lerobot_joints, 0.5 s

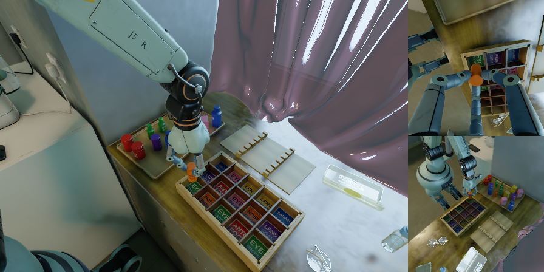R joints 11 7 122 4 39 35, 358 -70 122, 0 0 -100, 66 -75 0, 21, tips 0 -18 146, 17 10 146, -16 9 146. Torso joints 149. Base. Camera 102 -340 573, 55 48 -68, 64 -77 -3
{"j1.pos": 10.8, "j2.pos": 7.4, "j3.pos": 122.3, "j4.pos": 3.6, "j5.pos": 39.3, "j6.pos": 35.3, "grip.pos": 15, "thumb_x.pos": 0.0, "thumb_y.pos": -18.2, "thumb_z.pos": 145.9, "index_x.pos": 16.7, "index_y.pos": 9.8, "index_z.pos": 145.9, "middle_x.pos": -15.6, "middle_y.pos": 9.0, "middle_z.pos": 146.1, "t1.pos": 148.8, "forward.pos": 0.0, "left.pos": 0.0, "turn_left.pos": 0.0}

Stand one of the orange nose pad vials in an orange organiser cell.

{"j1.pos": 18.9, "j2.pos": 10.2, "j3.pos": 121.6, "j4.pos": 5.7, "j5.pos": 37.6, "j6.pos": 17.2, "grip.pos": 5, "thumb_x.pos": 0.0, "thumb_y.pos": -10.5, "thumb_z.pos": 142.3, "index_x.pos": 7.0, "index_y.pos": 4.7, "index_z.pos": 141.1, "middle_x.pos": -5.6, "middle_y.pos": 3.0, "middle_z.pos": 141.3, "t1.pos": 148.8, "forward.pos": -0.2, "left.pos": 0.0, "turn_left.pos": 0.0}
